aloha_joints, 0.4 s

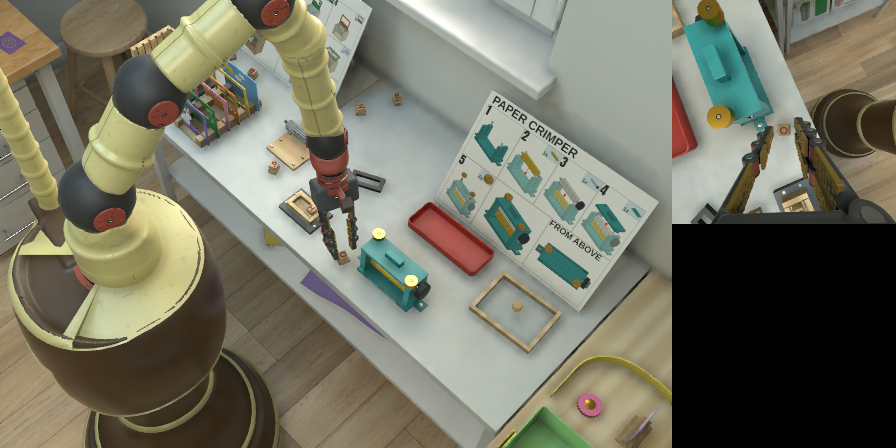R joints 5 36 14 120 -56 20 -29, 461 -120 814, -6 -29 -96, -98 20 0, 34. Torso joints 258. Camera -84 -877 2254, 32 46 -83, 82 -57 0
[0.092, 0.632, 0.245, 2.089, -0.978, 0.356, -0.505, 0.26, 0.258]

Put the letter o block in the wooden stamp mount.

[0.087, 0.647, 0.270, 2.065, -1.013, 0.347, -0.455, 0.21, 0.258]
